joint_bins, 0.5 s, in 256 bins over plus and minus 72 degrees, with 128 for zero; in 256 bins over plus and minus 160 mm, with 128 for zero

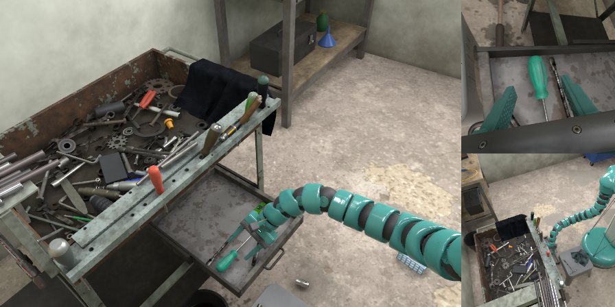R joints -33 9 24 14 78 -21 82, 727 -23 86, 38 59 -71, 89 -3 46, 64. Torso joints 361. Camera 260 434 1136, 51 -51 -69, -76 -65 -8

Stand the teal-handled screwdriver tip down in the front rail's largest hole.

126 129 126 126 125 129 124 135 128
